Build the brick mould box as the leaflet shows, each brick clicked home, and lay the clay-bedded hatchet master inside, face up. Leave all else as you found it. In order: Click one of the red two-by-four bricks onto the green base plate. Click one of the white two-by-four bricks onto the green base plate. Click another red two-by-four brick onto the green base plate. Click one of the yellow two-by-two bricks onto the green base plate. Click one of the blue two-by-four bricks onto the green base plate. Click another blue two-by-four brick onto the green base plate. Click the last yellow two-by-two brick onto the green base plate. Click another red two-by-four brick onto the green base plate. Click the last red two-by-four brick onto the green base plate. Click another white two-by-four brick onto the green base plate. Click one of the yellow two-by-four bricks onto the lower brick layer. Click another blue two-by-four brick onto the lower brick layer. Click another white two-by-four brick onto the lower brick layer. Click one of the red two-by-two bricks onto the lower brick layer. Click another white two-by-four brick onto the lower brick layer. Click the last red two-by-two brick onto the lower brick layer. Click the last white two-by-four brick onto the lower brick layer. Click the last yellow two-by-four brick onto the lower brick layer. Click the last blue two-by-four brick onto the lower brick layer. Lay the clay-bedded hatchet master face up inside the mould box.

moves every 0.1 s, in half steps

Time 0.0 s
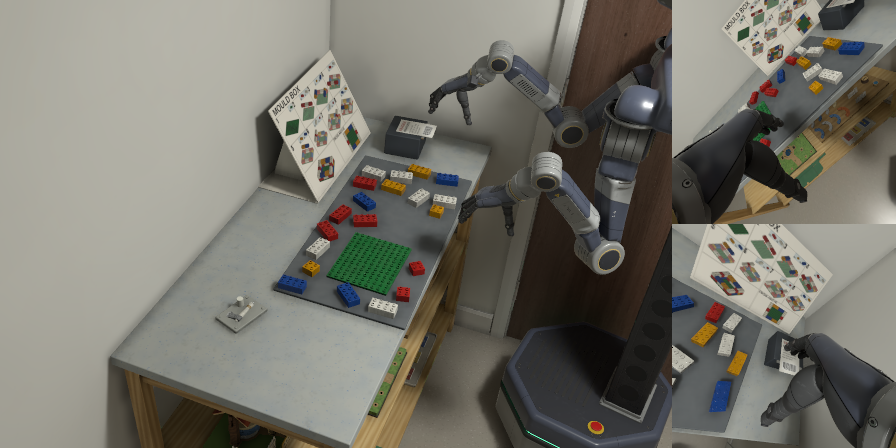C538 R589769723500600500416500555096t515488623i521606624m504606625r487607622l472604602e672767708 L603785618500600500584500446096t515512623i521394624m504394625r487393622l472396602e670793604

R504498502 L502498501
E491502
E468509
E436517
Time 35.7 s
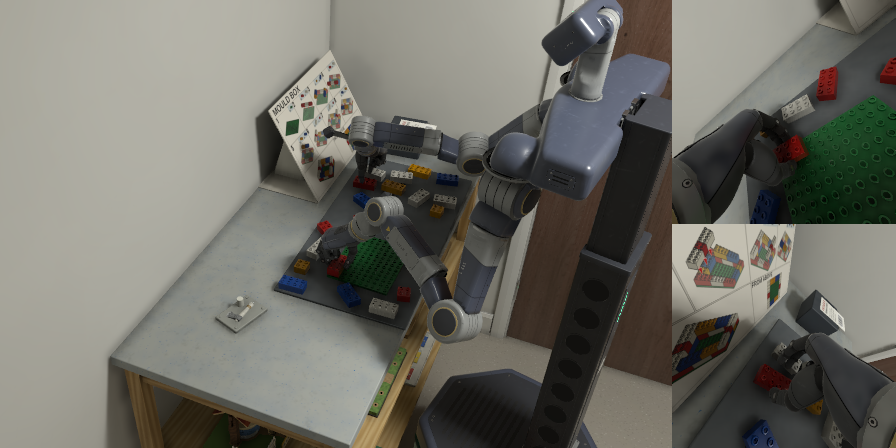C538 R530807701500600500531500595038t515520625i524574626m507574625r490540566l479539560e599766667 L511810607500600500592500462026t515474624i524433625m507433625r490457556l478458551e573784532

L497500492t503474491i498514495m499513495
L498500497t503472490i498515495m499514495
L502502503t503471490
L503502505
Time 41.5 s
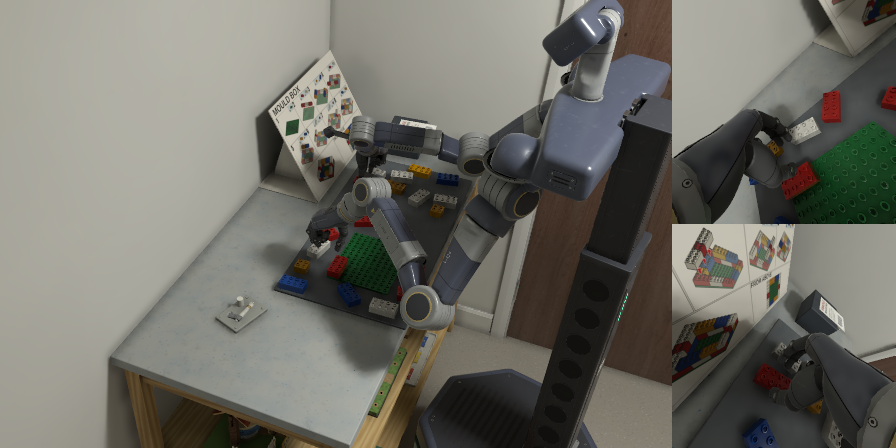C538 R530807701500600500531500595038t515520625i524574626m507574625r490540566l479539560e599766667 L503801616501600500589499454036t514479624i525429626m506427626r491461564l479461558e557778535

L462504566500518500500e442472536
L472514548501512502500i499498499r500499501l500500501e464484526
L484522527501508502500t501500501m501500500
L496520512t501499500i499500500
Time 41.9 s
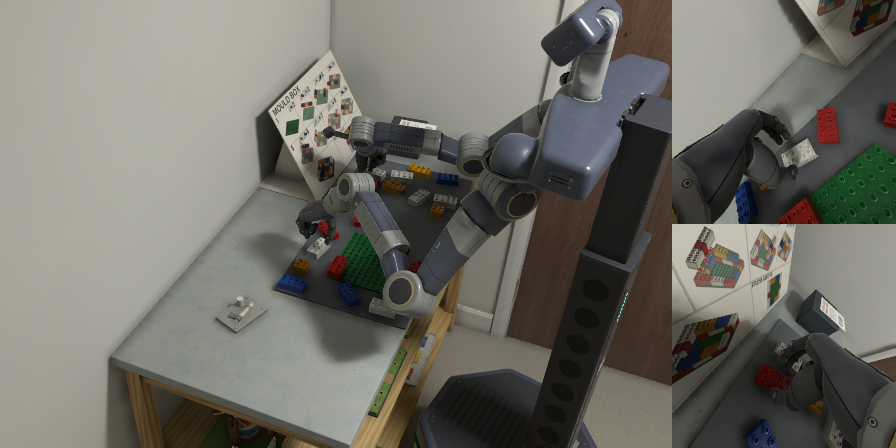C538 R530807701500600500531500595038t515520625i524574626m507574625r490540566l479539560e599767667 L498804625501600500584499446040t515481625i524426625m506426625r491460565l478461559e549774540

L502514503501502502500
L503512501
L502508499
hold
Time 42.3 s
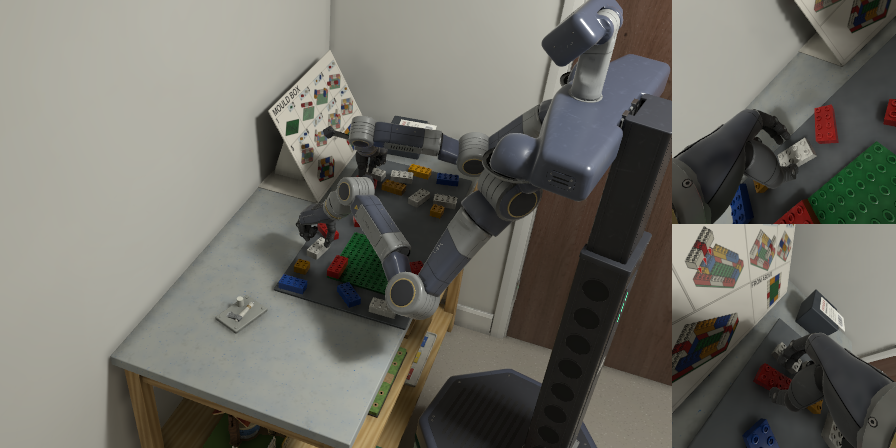C538 R530807701500600500531500595038t515520625i524574626m507574625r490540566l479539560e599767667 L498807625500600500584500446039t515480624i523426626m507426625r491460566l478461560e550775540

L503500501
L503500501
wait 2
L506504501
L507510503
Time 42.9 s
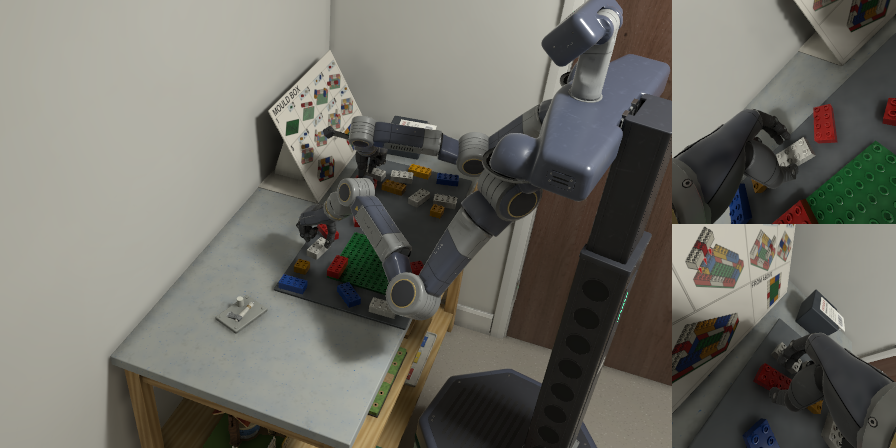C538 R530807701500600500531500595038t515520625i524574626m507574625r490540566l479539560e599767667 L498808625500600500584500446039t515480624i523426626m507426625r491460566l478461560e550775540

L507518503
L506522501t500497500i500505500m500505500
L502516499t500490500i500506500m500511500
L500508500i500506500m500505500
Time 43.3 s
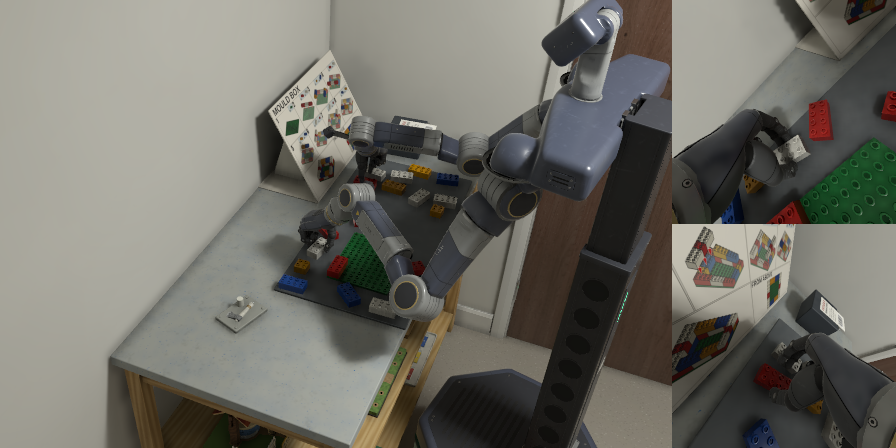C538 R530807701500600500531500595038t515520625i524574626m507574625r490540566l479539560e599767667 L498812626500600500584500446029t515475625i523431626m507432626r491460566l478461560e552777541

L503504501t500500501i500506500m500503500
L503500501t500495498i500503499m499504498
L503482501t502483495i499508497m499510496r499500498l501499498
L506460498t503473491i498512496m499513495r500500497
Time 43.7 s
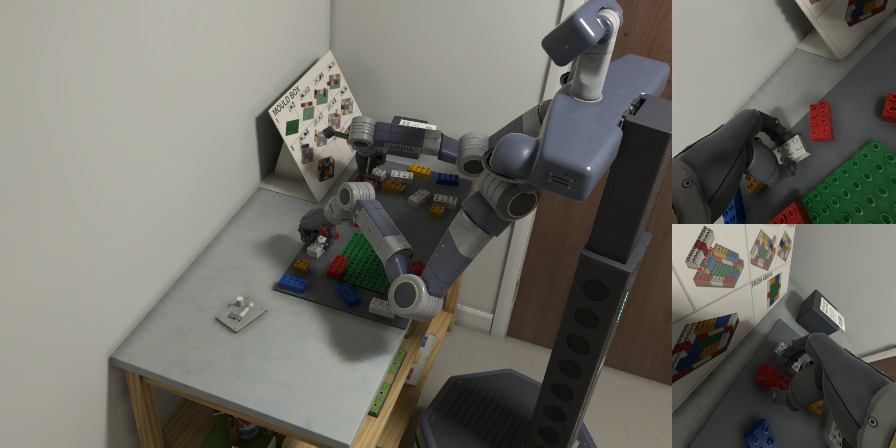C538 R530807701500600500531500595038t515520625i524574626m507574625r490540566l479539560e599767667 L498809626500600500584500446027t515475624i523433625m506433625r490460564l479461558e552777541

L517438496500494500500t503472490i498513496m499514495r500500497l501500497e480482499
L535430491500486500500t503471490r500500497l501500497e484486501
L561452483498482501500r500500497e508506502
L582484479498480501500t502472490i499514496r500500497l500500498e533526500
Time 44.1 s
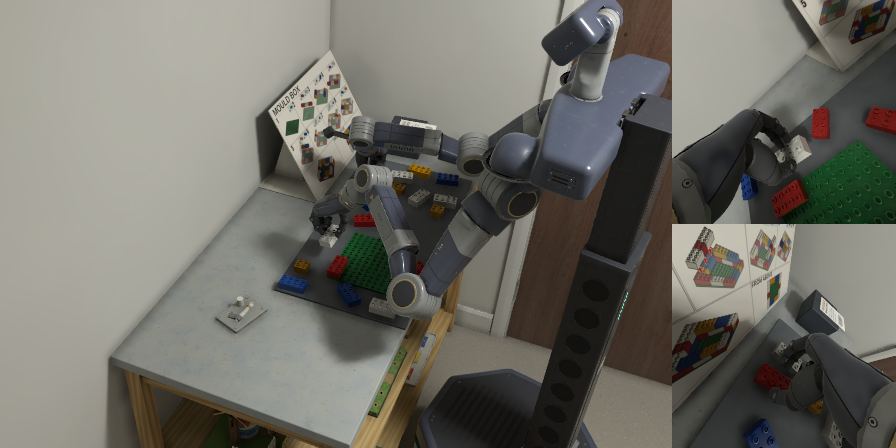C538 R530807701500600500531500595038t515520625i524574626m507574625r490540566l479539560e599766667 L508798623500600500589500455023t516471624i523433625m505434625r490460561l479461555e551776540

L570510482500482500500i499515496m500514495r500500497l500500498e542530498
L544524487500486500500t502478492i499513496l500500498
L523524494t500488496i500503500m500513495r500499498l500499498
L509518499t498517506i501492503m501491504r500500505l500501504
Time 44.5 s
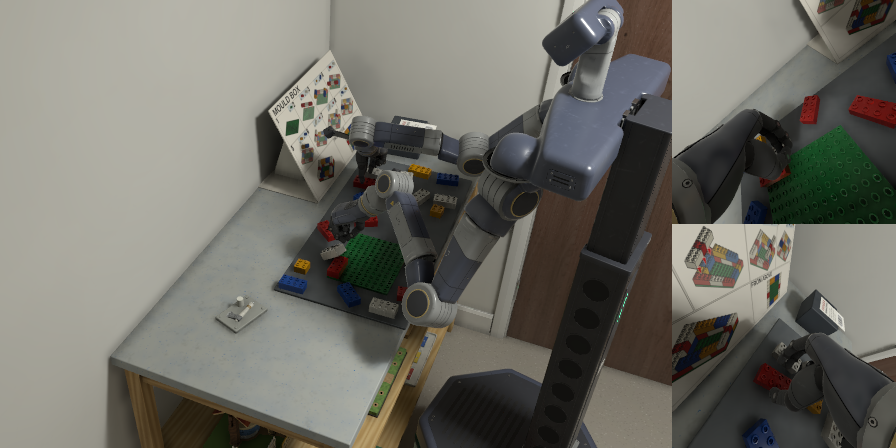C538 R530807701500600500531500595038t515520625i524574626m507574625r490540566l479539560e599766667 L516803620499600500593501462000t516456620i523442623m506444622r491460559l479460554e560782540

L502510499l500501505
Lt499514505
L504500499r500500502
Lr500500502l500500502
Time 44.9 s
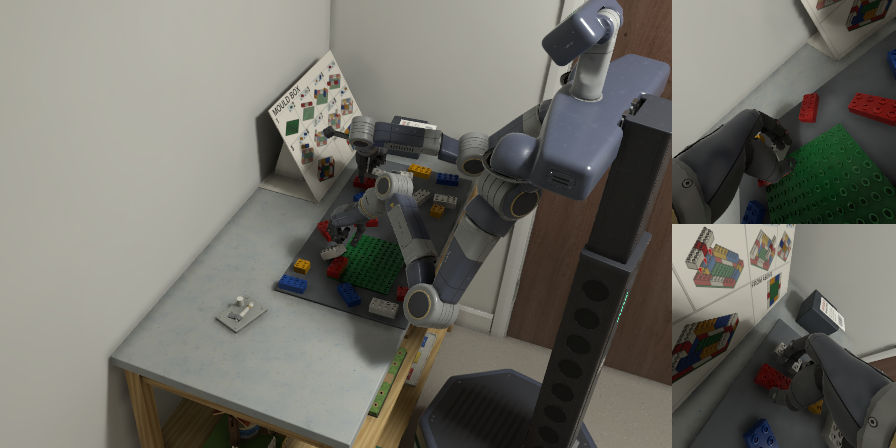C538 R530807701500600500531500595038t515520625i524574626m507574625r490540566l479539560e599766667 L516803620500600500593500462019t515470624i523437625m506437625r491460564l479461558e560782540

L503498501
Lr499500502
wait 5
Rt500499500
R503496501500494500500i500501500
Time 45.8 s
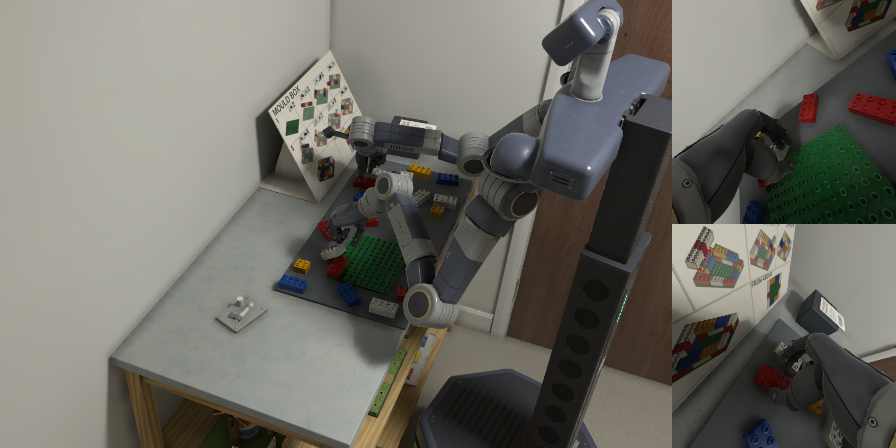C538 R530807701500600500530500595039t515520625i524574626m507574625r490540566l479539560e599766667 L516803620500600500593500462019t515471625i523436625m507437625r490460566l478461559e560782540

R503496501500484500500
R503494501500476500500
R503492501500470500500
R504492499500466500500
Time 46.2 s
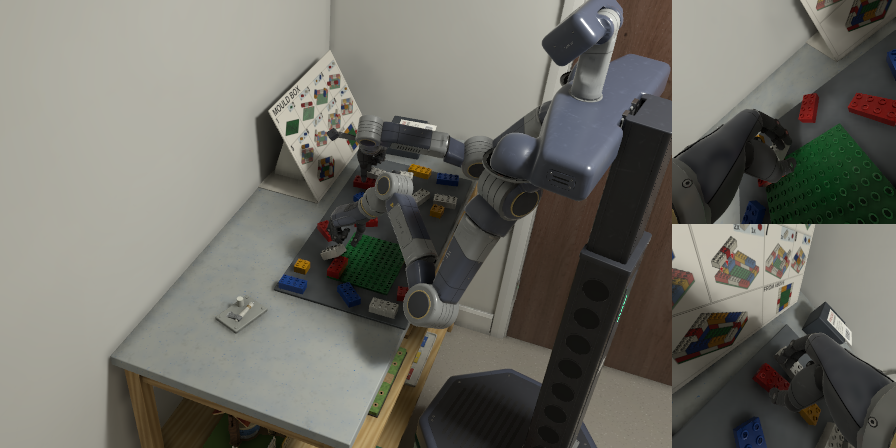C538 R530806701501600500511500599040t515520625i524574626m507574625r490540566l479539560e603770669 L516803620500600500593500462019t515471625i523436625m507437625r490460566l478461559e560782540

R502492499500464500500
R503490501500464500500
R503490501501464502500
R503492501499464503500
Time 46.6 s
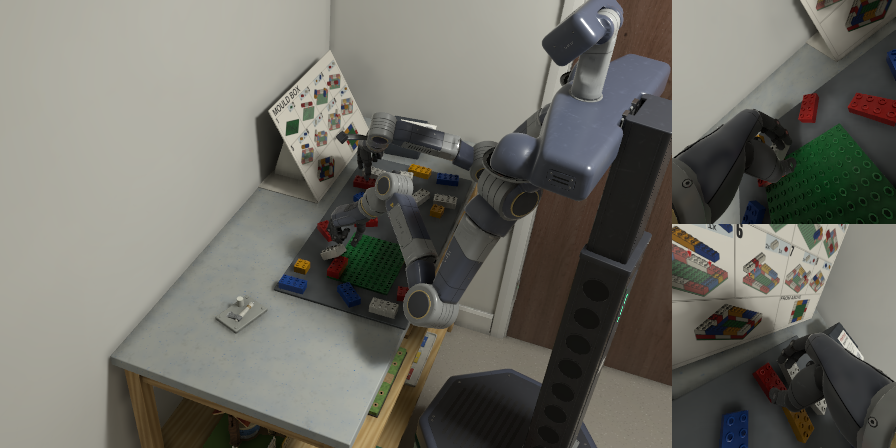C538 R530804701500600500479500598040t515520625i524574626m507574625r490540566l479539560e611776671 L516803620500600500593500462019t515471625i523436625m507437625r490460566l478461559e560782540

R502492499498464501500 L503496501
R502490499500464500500 L503484501500498500500
R503492501500464500500 L503474501499494498500t500504500i500496500m500495500
R503492501500464500500 L501476502496486493500t500510500i500490500m500490500
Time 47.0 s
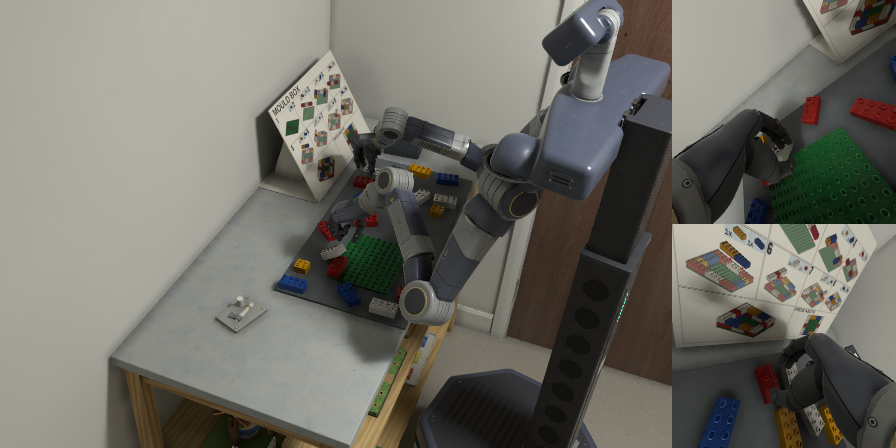C538 R530802701500600500456500590040t515520625i524574626m507574625r490540566l479539560e615778672 L516800621501600499594499466024t515473625i523434625m507434625r490460566l478461559e558781541

R503492501500462500500 L498484501492476491500m500491500
R503492501500462500500 L496488501488470489500
R503492501500464500500 L493490500488470489500
R502490499500464500500 L490492499488470489500
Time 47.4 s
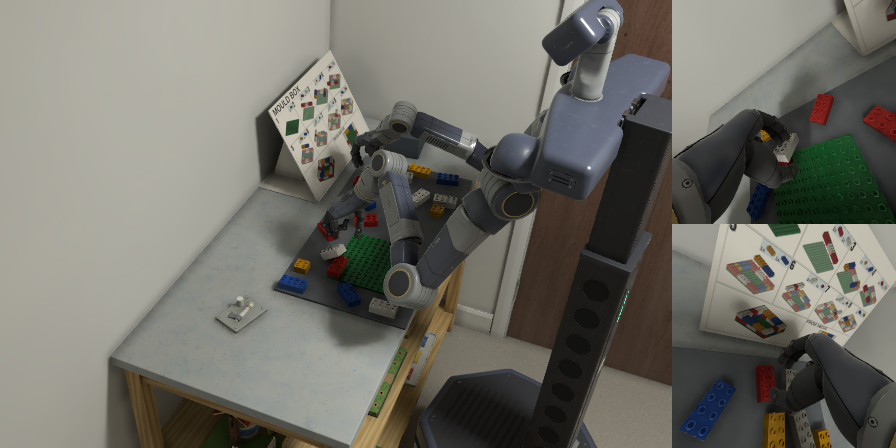C538 R530801701501600500432501573040t515520625i524574626m507574625r490540566l479539560e619780674 L515797620510599492599489487039t515480625i523427625m507426625r490460566l478461559e550777550

R502490499499464503500 L489496498486470490500
R503490501499464503500 L487498499486470490500
R503492501500464500500 L487500499486470493500e467472537
R502492499500464500500 L487500499486470493500e448446523
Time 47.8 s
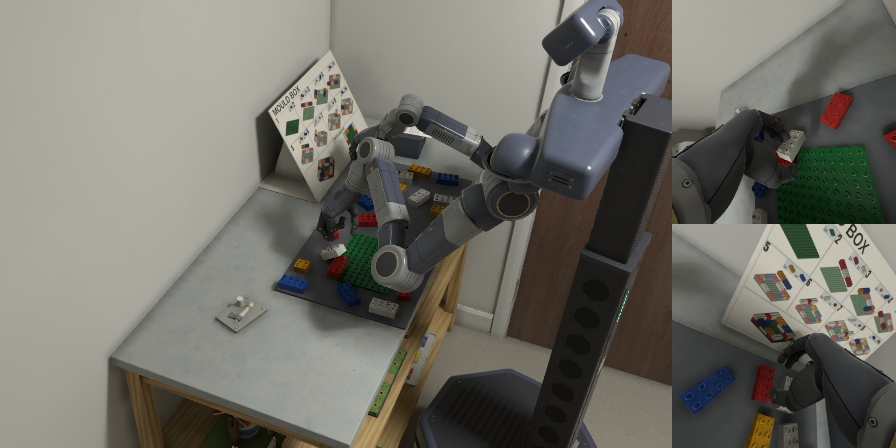C538 R530799701500600500414500551040t515520625i524574626m507574625r490540566l479539560e622781676 L512797620520597485597481512039t515480625i523427625m507426625r490460566l478461559e543772559

R502492499500464500500 L487500499484470491500e427414510
R502490499500464500500 L488500496483470492500e428402514
R503492501500464500500 L487500494481470493500e446412524
R503490501500464500500 L486500497481472493500e460422534
